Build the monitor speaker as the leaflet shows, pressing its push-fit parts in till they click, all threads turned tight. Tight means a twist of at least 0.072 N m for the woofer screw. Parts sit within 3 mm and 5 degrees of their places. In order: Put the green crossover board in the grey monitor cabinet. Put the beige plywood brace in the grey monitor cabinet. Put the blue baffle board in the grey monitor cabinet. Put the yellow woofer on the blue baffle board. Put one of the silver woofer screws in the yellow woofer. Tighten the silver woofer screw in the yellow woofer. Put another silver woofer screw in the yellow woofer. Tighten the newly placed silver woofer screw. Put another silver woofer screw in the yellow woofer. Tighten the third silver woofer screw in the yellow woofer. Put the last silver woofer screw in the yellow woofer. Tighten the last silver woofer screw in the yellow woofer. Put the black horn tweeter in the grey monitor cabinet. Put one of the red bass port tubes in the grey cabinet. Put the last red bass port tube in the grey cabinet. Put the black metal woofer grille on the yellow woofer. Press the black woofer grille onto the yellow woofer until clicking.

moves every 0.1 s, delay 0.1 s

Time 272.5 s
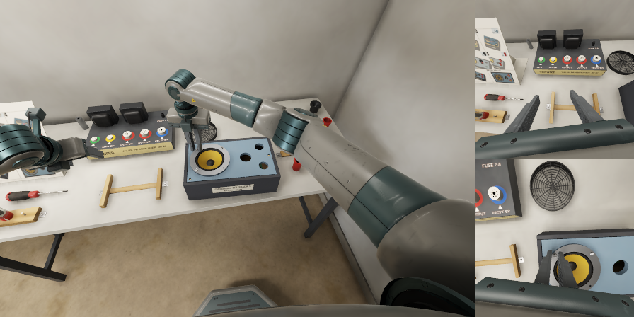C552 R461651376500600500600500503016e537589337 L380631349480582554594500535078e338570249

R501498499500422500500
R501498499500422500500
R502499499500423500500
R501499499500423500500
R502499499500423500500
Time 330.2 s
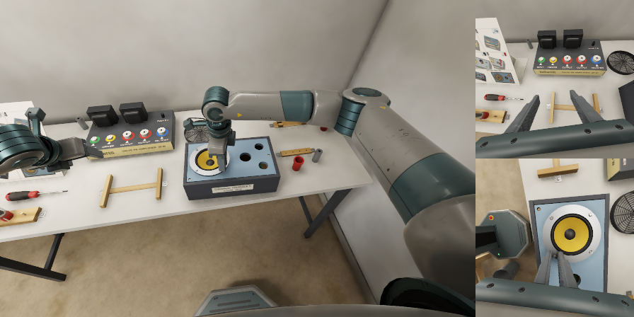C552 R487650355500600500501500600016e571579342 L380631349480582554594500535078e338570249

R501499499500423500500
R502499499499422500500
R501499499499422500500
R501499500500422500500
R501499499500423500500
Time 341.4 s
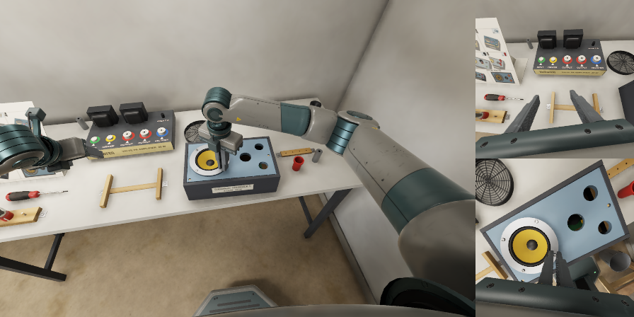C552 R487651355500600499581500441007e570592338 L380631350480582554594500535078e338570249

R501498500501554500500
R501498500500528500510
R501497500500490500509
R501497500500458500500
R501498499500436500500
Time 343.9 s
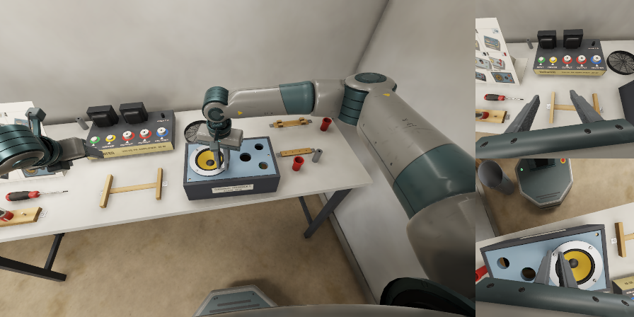C552 R487650355500600500401500512016e571571344 L380631349480582554594500535078e338570249

R501500499500423500500
R501501499500423500500
R501501499500427500500
R501501499500446500500
R501499499500468500500
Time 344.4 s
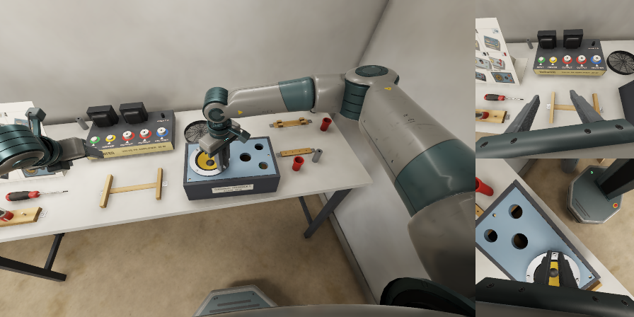C552 R487651355500600500438500421016e571568344 L380631349480582554594500535078e338570249

hold
R501499499
hold
hold
R501499499500500500484
hold
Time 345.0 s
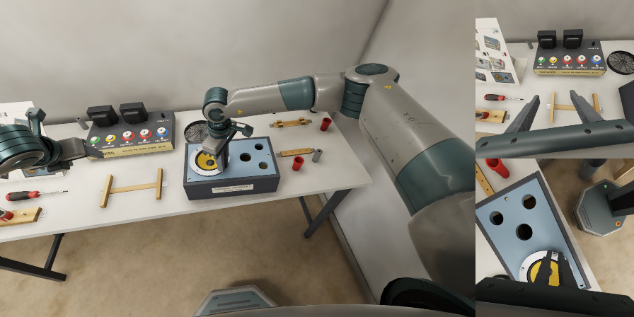C552 R487651355500600500454500411016e570567344 L380631349480582554594500535078e338570249

hold
hold
R501499499500504500500
R501499499500524500500
R501499499500546500500
R501499499500564500500
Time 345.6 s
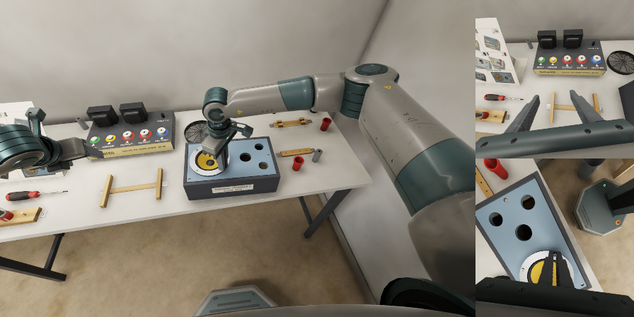C552 R487651355500600500449500414007e570567344 L380631349480582554594500535078e338570249

R501499499500573500500
R501499499500576500500
R501499499500577500500
R501499499500577500500
R501499499501577500500
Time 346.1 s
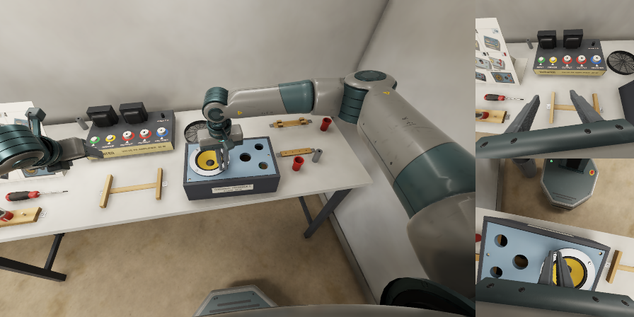C552 R487651355500600500401500489007e571571344 L380631349480582554594500535078e338570249

R500499499501578500500
R500499499501578500500
R500499499500578501500
R500499499500577501500
R500499499500577501500
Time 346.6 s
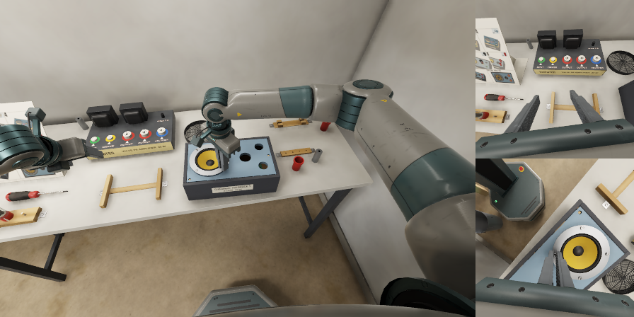C552 R488651355501600500441500581007e571575343 L380631349480582554594500535078e338570249

R500499499501577501500
R500499499501577501500
R500499499501578501500
R500499500500578501500
R500499500500578501500
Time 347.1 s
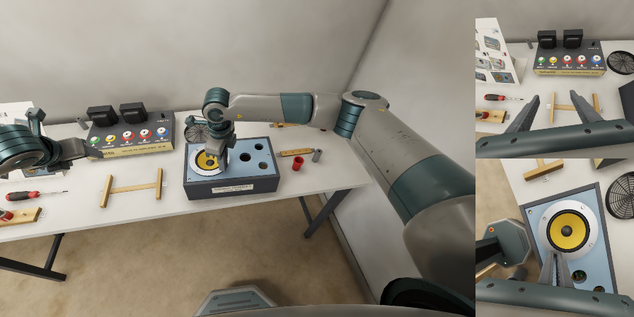C552 R488651355500600500540500592007e571581341 L379631349480582554594500535078e338570249

R500499500500577500500
R500499500501577500500
R500498500501577500500
R500498500501578500500
R500498500501578500500e496517494
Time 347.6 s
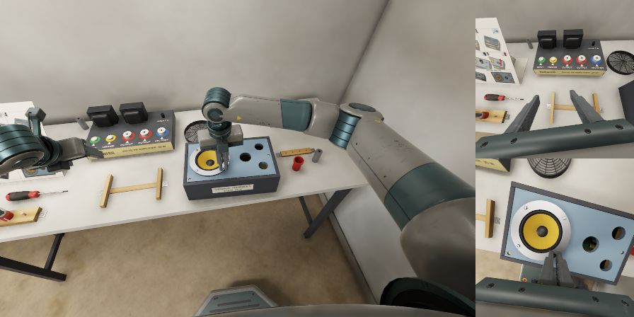C552 R488651355500600500599500511007e571588339 L380631350480582554594500535078e338570249

R500498500501578500500
R500498500500577500500
R500498500500574501500
R501498500500554501500
R501498500501528500510
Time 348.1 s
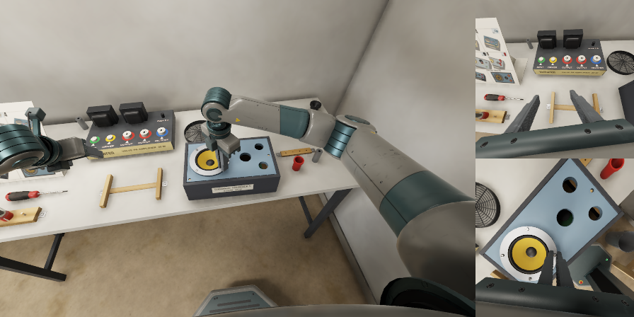C552 R487651355500600499560499420008e569595336 L380631349480582554594500535078e338570249

R501498500501490500508
R501497499500459500500
R501498499500437500500
R501498499500427500500
R501499499500424500500
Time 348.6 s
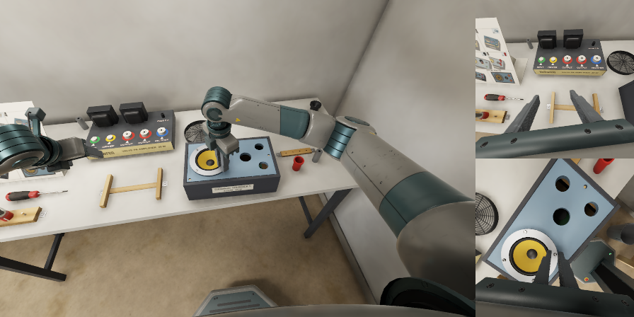C552 R487650355500600500567500426018e570594337 L380631350480582554594500535078e338570249

R501499499500423500500
R501499499500423500500
R501499499500423501500
R501500499500423501500
R502500499500427500500
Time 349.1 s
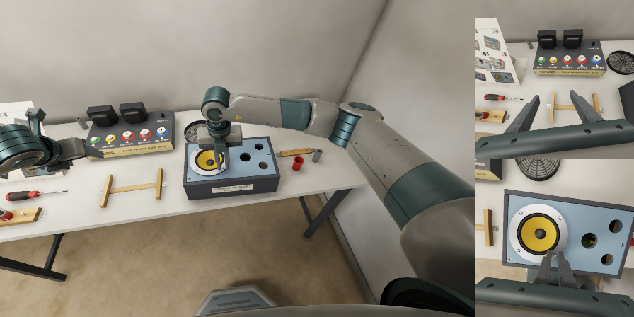C552 R487650355500600500598500520016e571587340 L380631349480582554594500535078e338570249

R502501499500446500500
R501501499500468500500
R501502499
hold
hold
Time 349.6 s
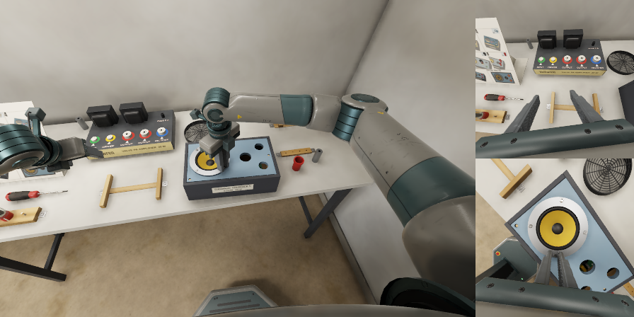C552 R487651355500600500564500577016e571582341 L380631349480582554594500535078e338570249

hold
hold
R501499499500500500484
hold
hold
hold
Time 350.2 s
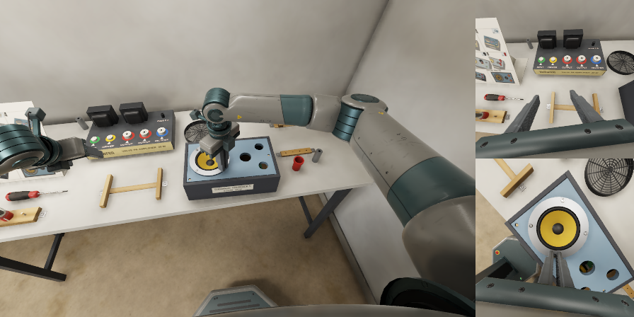C552 R487651355500600500563500578008e571583341 L380631349480582554594500535078e338570249

hold
R501500499
R501500499500513500500
R501500499500535500500
R501500499500557500500
R501500499500570500500
R501500499500575500500
R501500499500577500500
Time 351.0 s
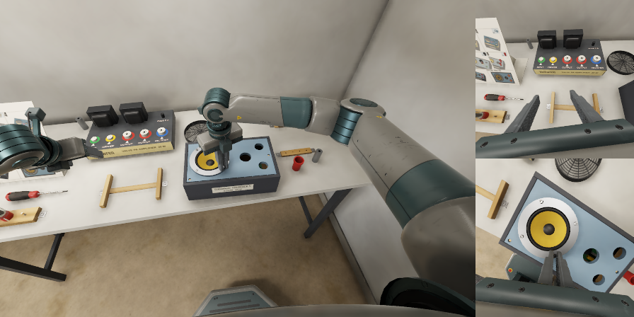C552 R487651355500600500591500541008e571586340 L380631349480582554594500535078e338570249

R501500499500565500500
R500500498500543500500
hold
R500500499
hold
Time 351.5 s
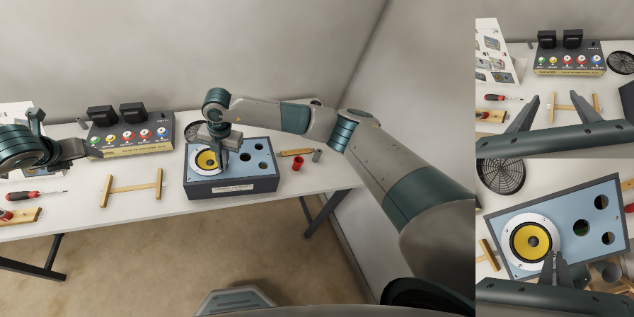C552 R488651355500600500594500466008e570591338 L380631350480582554594500535078e338570249

R500500499500501501500
hold
hold
R500500499500523500500
R500500499500546500500
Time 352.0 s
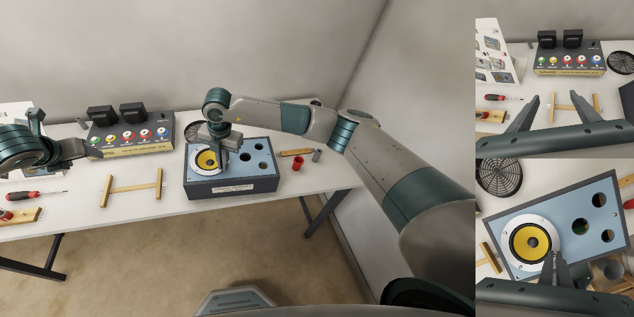C552 R488651355500600500593500463008e570591338 L379631350480582554594500535078e338570249

R500500499500566500500
R500500499501570500500
R500500499501554500500
hold
R500500500500514501500
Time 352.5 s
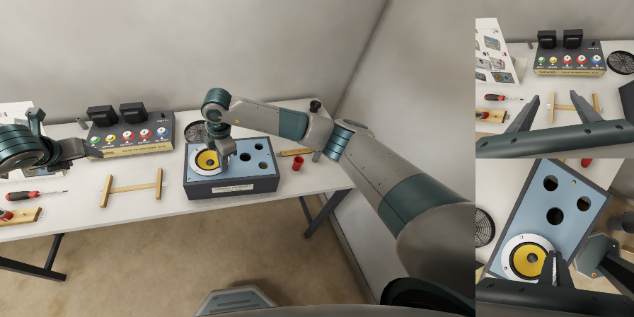C552 R487651355501600500542500409008e569597336 L380631350480582554594500535078e338570249

hold
hold
R501500500
R501500500500500500510
hold
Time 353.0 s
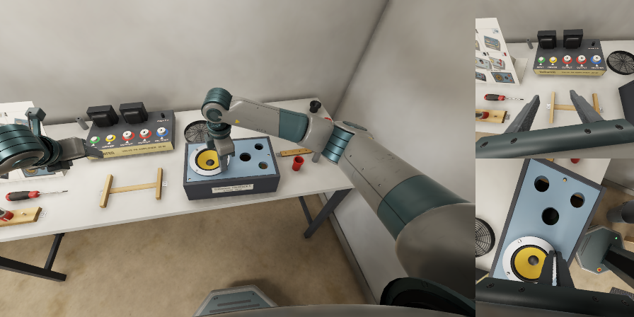C552 R487651355500600500535500406008e569598335 L380631350480582554594500535078e338570249

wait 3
R501498500
R501495500
R505490502501499500500
R511485504501498500500
R523482508502496499500e517482506
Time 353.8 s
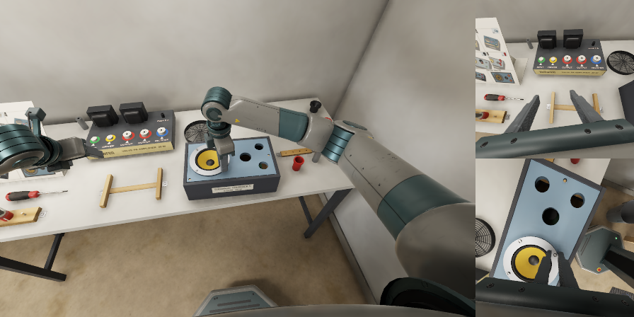C552 R488650355500600500535500406018e569598335 L380631350480582554594500535078e338570249

R535482514503494497500e528470509
R548485520504492496500e538468507
R558489525505491495500
R565492528506490494500
R567493529506490494500
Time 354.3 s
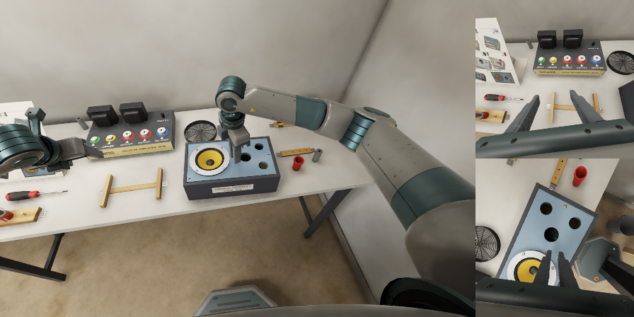C552 R501645361504600504542502409018e580588337 L380631350480582554594500535078e338570249

R568493529506489494500
R568493529506489494500
R568493529506489494500
R568493530506489494500
R568493529506490494500
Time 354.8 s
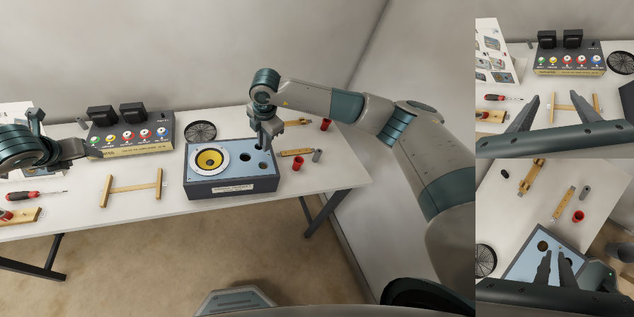C552 R527642373510599514556506417018e599582334 L379631349480582554594500535078e337569249

R567493529506490494500
R562493527506490494500e536484484
R555494524505491494500
R543495519504493496500
R530497512503495497500
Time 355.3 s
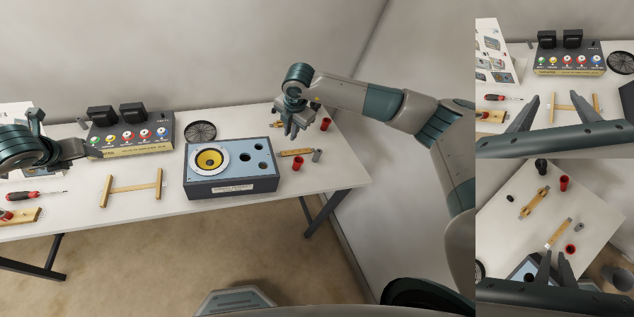C552 R551640385515596523567507426018e615576327 L379631349480582554594500535078e337569249

R518498507
hold
hold
hold
hold
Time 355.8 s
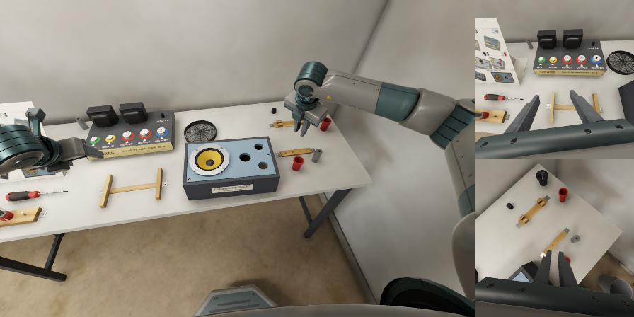C552 R559639388517595526570507429018e620575325 L379631350480582554594500535078e337570249

hold
B506503500
B516508500
B527515500
B537520499
B545524499
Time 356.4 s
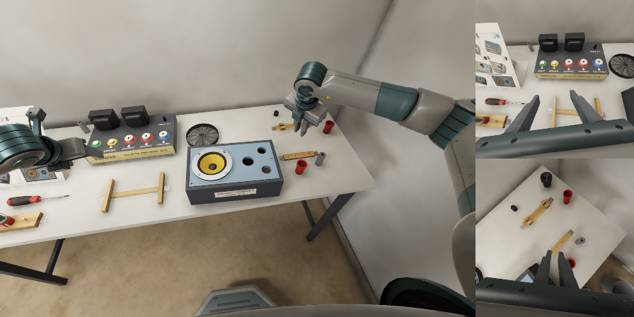C552 R559639389517595526570507429018e619575325 L379631351480582554594500535078e337570249

B551527499
B553529500
B553528499
B549526499
B544523499
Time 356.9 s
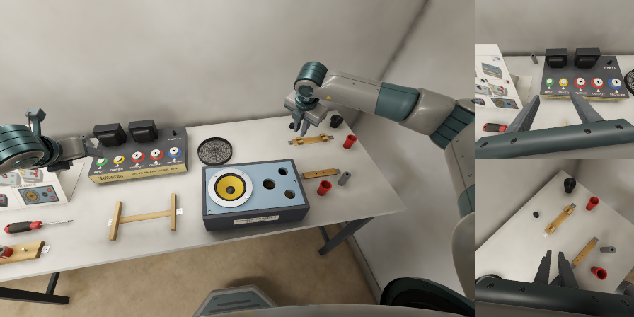C552 R559640388517595526570507429018e622575322 L380631349480582554594500535078e339570246

B536519500
B526514500
B515508500
hold
hold
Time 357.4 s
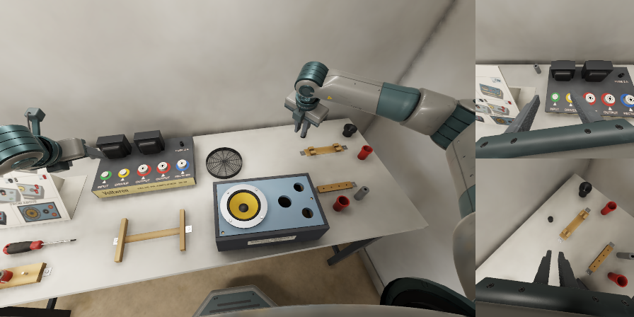C552 R560639387517595526570506429018e621574323 L380631349480582554594500535078e338569247

hold
hold
hold
R499500501
hold
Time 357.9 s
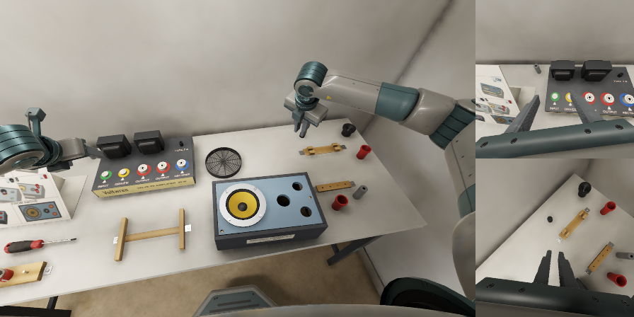C552 R559640388517595526570507429018e620575325 L379631350480582554594500535078e337570249

hold
hold
hold
hold
hold
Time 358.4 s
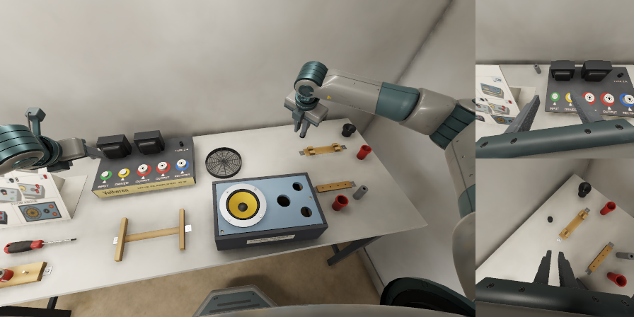C552 R559639388517595526570507429018e620575325 L379631350480582554594500535078e337570249

R501499499500500500540
R504500500500499500540
R510501503500499500540
R521504509500497499526
R534507515501495499500
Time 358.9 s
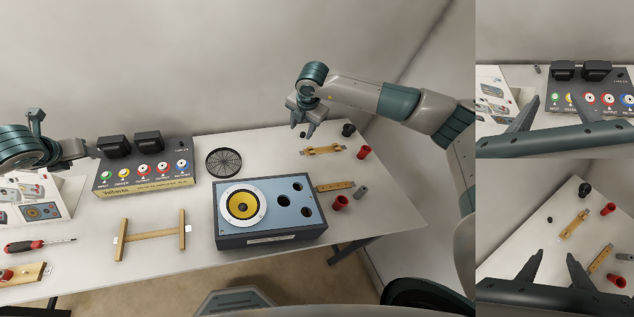C552 R561640389517595526571506430076e620574324 L379631350480582554594500535078e337570249

R548511521501492498500
R558513526501491498500
R564515529501490498500
R567515530501489497500
R568515531501489497500
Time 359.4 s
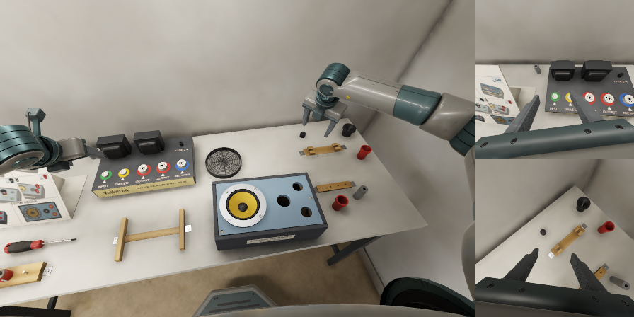C552 R580645398516595528578505438083e627574319 L379631350480582554594500535078e337570249

R568515531502489497500e513497489
R568515531502489497500
R568515530502489497500
R568514531502489497500
R567515530501490497500
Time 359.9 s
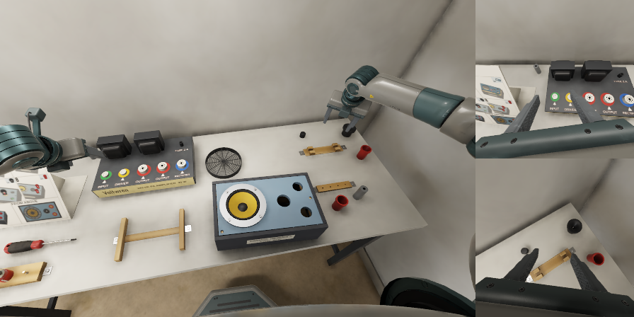C552 R606651411515594531587502450083e633573314 L379631350480582554594500535078e337570249

R562514529501490497500
R556512526501491498500
R544509520502493498500
R531506514502495498500
R517503507
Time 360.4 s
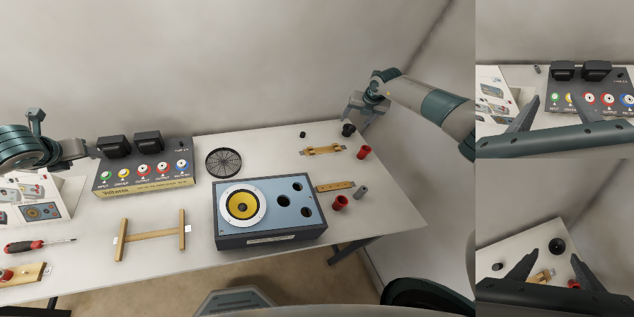C552 R629657421514593534592500462083e631575315 L379631349480582554594500535078e337570249

hold
hold
R500499500500500500500
hold
hold
